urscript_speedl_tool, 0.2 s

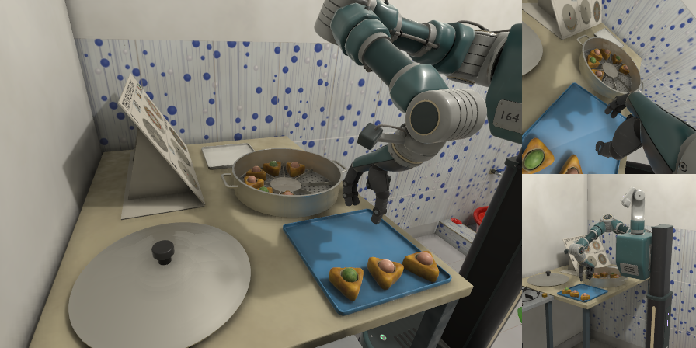R 205 296 462, 1 100 -6, -31 6 95, 54, tips 14 12 125, 24 81 125, 6 82 126, -10 40 66, -21 39 60. Base. Camera 1194, 1 45 89, 100 -3 0

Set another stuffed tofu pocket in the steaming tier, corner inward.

speedl(in_tool([0.019, -0.204, 0.056, 0.07, -0.11, -0.94]), a=5)
rq_move(110)
set_thumb([0.000, 0.000, 0.000])
set_index([0.000, 0.000, 0.000])
set_middle([0.000, 0.000, 0.000])
set_ring([0.000, 0.000, 0.000])
set_little([0.000, 0.000, 0.000])
set_base([0.000, 0.000, 0.00])
